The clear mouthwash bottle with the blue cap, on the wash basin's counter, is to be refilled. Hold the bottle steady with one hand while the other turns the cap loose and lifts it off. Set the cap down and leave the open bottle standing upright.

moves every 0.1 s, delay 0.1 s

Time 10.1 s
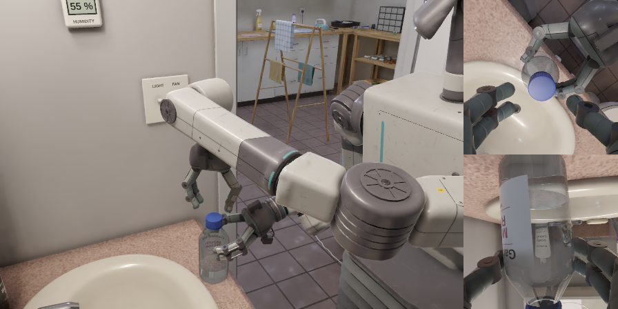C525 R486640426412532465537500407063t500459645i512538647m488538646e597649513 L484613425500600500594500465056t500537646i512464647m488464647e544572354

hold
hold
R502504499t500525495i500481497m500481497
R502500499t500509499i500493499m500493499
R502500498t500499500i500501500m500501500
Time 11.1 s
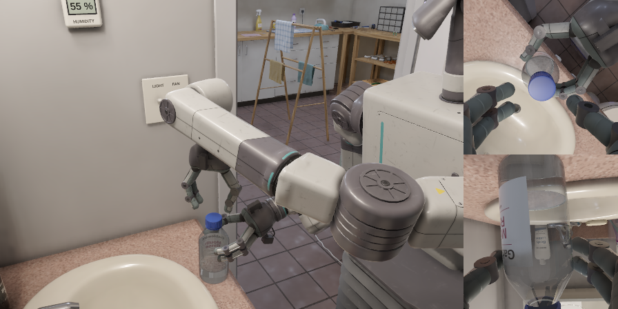C525 R486640425413534465538500407071t500454645i512542647m488542646e596649513 L484613425500600500594500465056t500537646i512464647m488464647e544572354

Rt500487500i500511500m500512500
Rt500491500i500508500m500508500
Rt500499500
hold
Rt500509500i500497500m500497500
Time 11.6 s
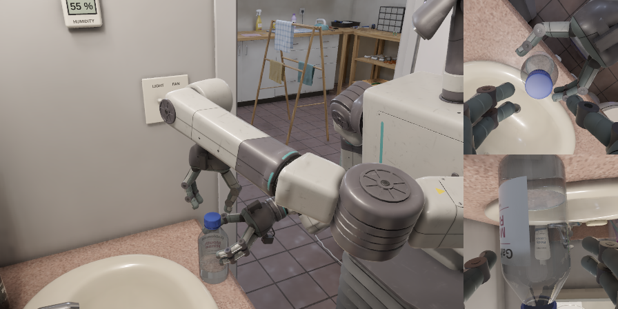C525 R486640426413534465537500407092t500444645i512552647m488553647e596649513 L484613425500600500594500465056t500537646i512464647m488464647e544572354

R501500501t500509500i500495500m500495500
R500502502500499500500t500507500m500495500
R500503503t500502500i500495500m500495500
R500503503i500497500m500497500
Rt500501500
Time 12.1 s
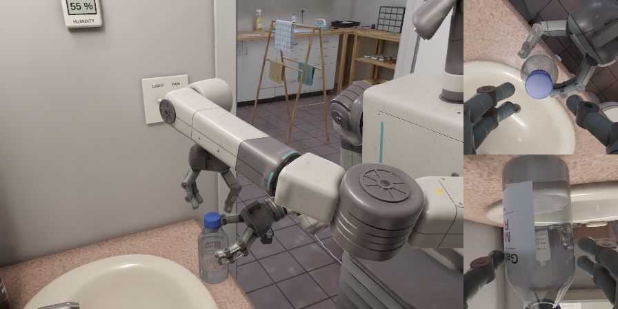C525 R485642427413534464538500408078t500452645i512547647m488547647e596648515 L484613425500600500594500465056t500537646i512464647m488464647e544572354

Rt500500501i500498500m500497500
Rt500508500i500492500m500492500
Rt500503500i500495500m500495500
Rt500503500i500495500m500495500
Rt500504500i500501500m500501500
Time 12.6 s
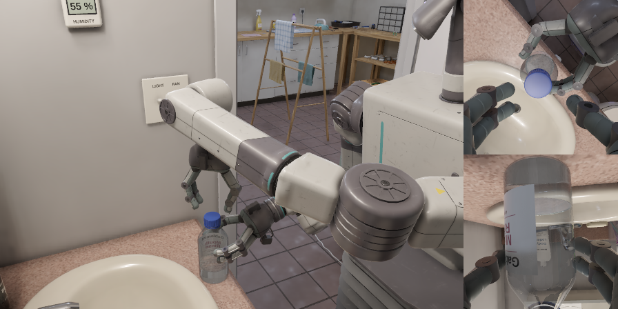C525 R485642427413534464538500408069t500456646i512542647m488542647e597648515 L484613425500600500594500465056t500537646i512464647m488464647e544572354

Ri500501500
hold
Rt500509499i500491499m500491499
Rt500521496i500480497m500480497
Rt500530492i500473495m500473495
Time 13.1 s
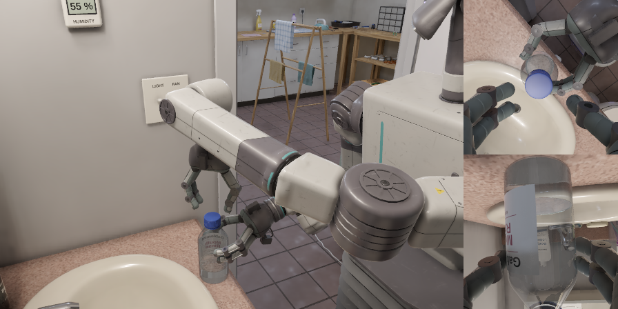C525 R485642427413534464538500408065t500459646i512542647m488542646e597648515 L484613425500600500594500465056t500537646i512464647m488464647e544572354

Rt500530492
Rt500532491i500474495m500474495
R501499500
R501501500
hold
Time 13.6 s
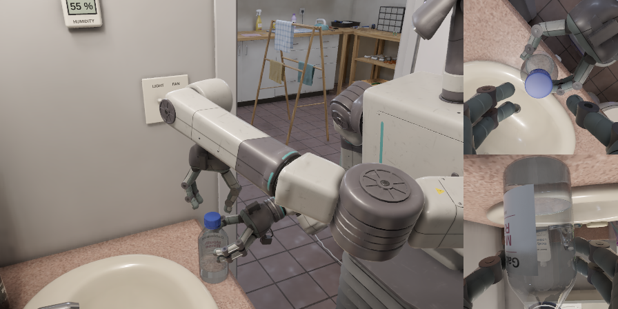C525 R485642427413534464538500408063t500460645i512540646m488540646e597648515 L484613425500600500594500465056t500537646i512464647m488464647e544572354

hold
L501501500t500497500i500503500m500503500
L501504501t500496499e500498501
L501509501t500487497i500510498m500510498e500497500
L501513501t500498500i500502500m500502500e500501500
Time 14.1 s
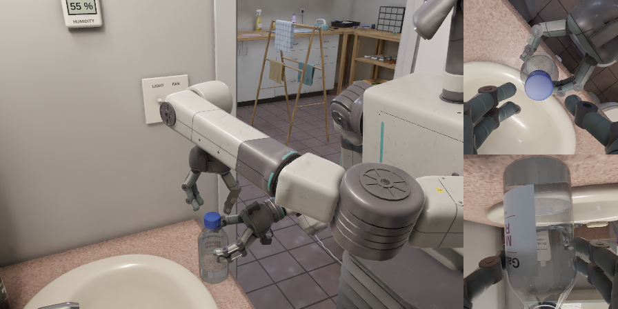C525 R485642427413534464538500408063t500460645i512540646m488540646e597648515 L484615425500600500594500465051t500534645i512466647m488466647e544572354

L501515501500501500500t500490498i500508499m500508499
L502515501t500501501i500501501m500501501
L501511502t500498500
L501506501t500503502
L501502500t500502501
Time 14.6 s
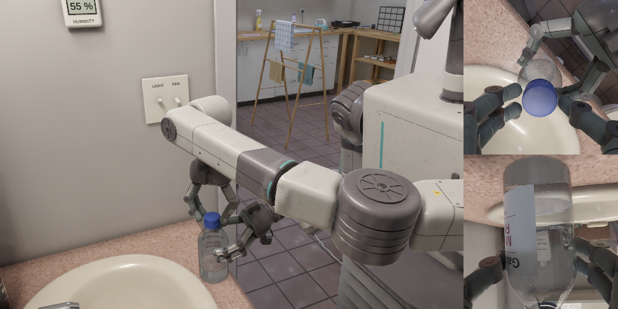C525 R485642427413534464538500408063t500460645i512540646m488540646e597648515 L484622426500600500593500464039t500528645i512472647m488472647e544574354

hold
hold
Lt500495500i500505500m500505500
hold
Lt500495500i500505500m500505500
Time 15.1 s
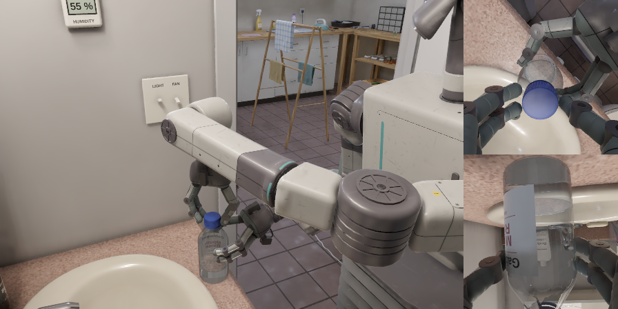C525 R485642427413534464538500408063t500460645i512540646m488540646e597648515 L484623426500600500593500464037t500527646i512473647m488473647e544574354

Lt500499500i500505500m500505500
Li500501500m500505500
Lm500502500
Lt500487496i500508497m500507497
Lt500477491i500517494m500515494
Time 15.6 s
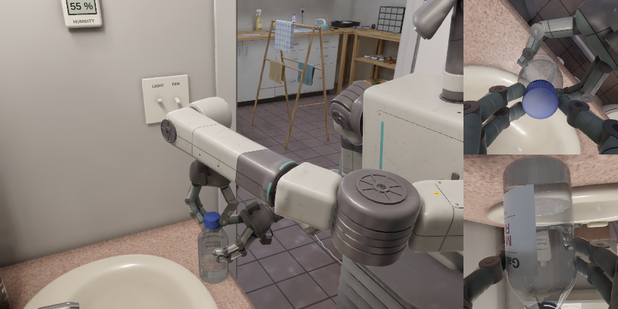C525 R485642427413534464538500408063t500460645i512540646m488540646e597648515 L484623426500600500593500464032t500525646i512476647m488477647e544574354

Lt500477491i500517494m500516494
Li500517495
hold
hold
hold
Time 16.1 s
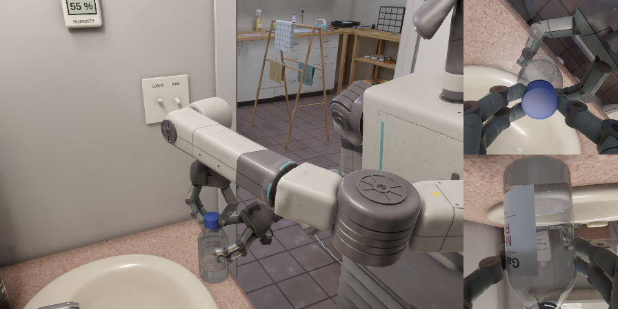C525 R485642427413534464538500408063t500460645i512540646m488540646e597648515 L484623426500600500593500464029t500523645i512477646m488479646e544575354

hold
L502496499
L503496499
Lt500478491i500518494m500516495
Lt500475490i500521493m500518494
Lt500473488i500523492m500521493
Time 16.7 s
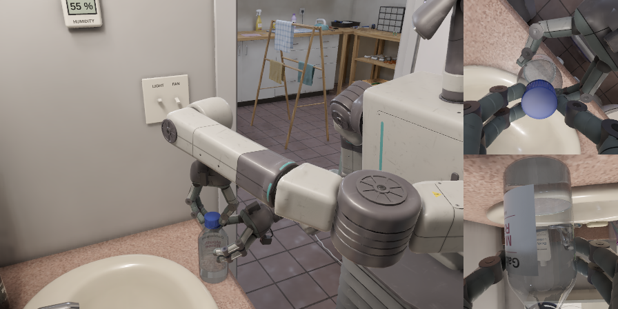C525 R485642427413534464538500408063t500460645i512540646m488540646e597648515 L484623426500600500593500464029t500523645i512477646m488478646e544574354

Lt500472487i500524491m500522492
L502497500500495500500
L502497500500490500500
L502496499500486500500
L501497499500482500500
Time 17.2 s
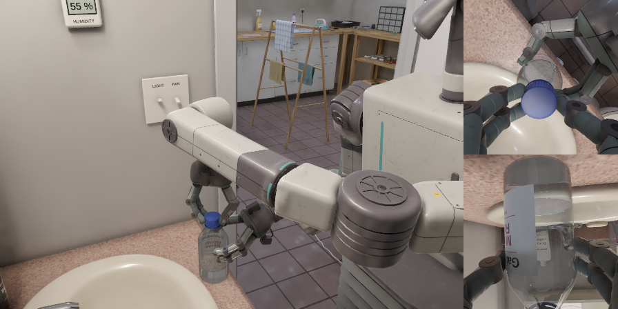C525 R485642427413534464539500408063t500460645i512540646m488540646e597648516 L484623426500600500595500470028t500523645i512477646m488479646e544574354

L501497499500481500500
L502497500500482500500
R501501500 L502497499500483500500
L501497499500483500500
L501497499500482500500i500521491m500524490
